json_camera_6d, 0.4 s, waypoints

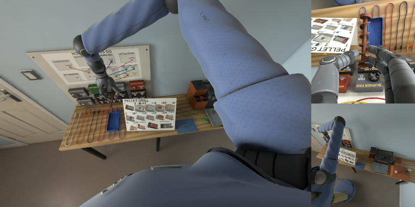R -310 -51 759, 3 64 77, -100 0 4, 18, tips 0 -21 176, 15 21 177, -15 20 177. Base. Head -14 52. Camera 851, 0 -62 -79
{"arm": {"position": [-0.310, -0.051, 0.759], "rotation": [-0.022, 0.771, -0.637, -0.999, 0.005, 0.040], "gripper": 0.018, "thumb": [0.000, -0.021, 0.176], "index": [0.015, 0.021, 0.177], "middle": [-0.015, 0.020, 0.177]}, "base": [0.000, 0.000, 0.000], "head": [-0.251, 0.901]}

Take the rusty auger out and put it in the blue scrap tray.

{"arm": {"position": [-0.384, -0.003, 0.820], "rotation": [0.141, 0.755, -0.640, -0.990, 0.112, -0.087], "gripper": 0.004, "thumb": [0.000, 0.012, 0.160], "index": [0.015, -0.005, 0.166], "middle": [-0.015, -0.006, 0.166]}, "base": [0.000, 0.000, 0.001], "head": [-0.251, 0.901]}
